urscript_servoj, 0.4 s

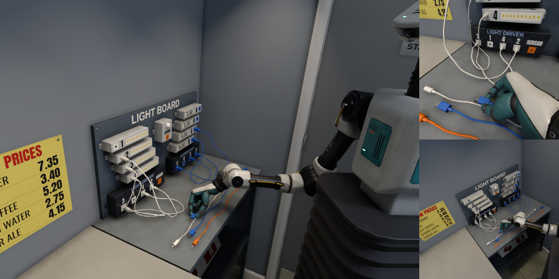R joints 5 14 90 25 -46 36, 520 -267 14, 26 53 -81, 89 -46 -1, 2, tips 16 34 125, 16 59 126, 7 44 68, -10 40 60, -21 40 55. Torso joints 457. Base. Camera 556 630 701, -8 -92 -38, -100 6 6
servoj([0.0802, 0.2452, 1.5703, 0.4408, -0.8097, 0.6303])
rq_move(250)
set_thumb([0.016, 0.034, 0.125])
set_index([0.016, 0.059, 0.126])
set_middle([0.007, 0.044, 0.068])
set_ring([-0.010, 0.040, 0.060])
set_little([-0.021, 0.040, 0.055])
set_torso([0.457])
set_base([0.000, 0.000, 0.0000])

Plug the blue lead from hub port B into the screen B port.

servoj([0.0737, 0.2550, 1.6293, 0.4278, -0.8623, 0.6638])
rq_move(255)
set_thumb([0.018, 0.063, 0.112])
set_index([0.021, 0.030, 0.112])
set_middle([0.007, 0.044, 0.063])
set_ring([-0.010, 0.041, 0.057])
set_little([-0.021, 0.041, 0.052])
